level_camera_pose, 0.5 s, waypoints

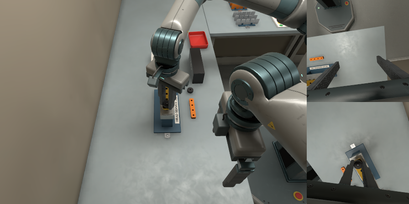R 18 587 441, 0 100 1, -80 0 60, 26. L 146 483 201, 0 100 0, -1 0 -100, 128. Base. Camera 729, -4 79 61, 100 5 0
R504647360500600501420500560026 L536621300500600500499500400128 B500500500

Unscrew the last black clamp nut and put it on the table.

R504647360500600500421500439000
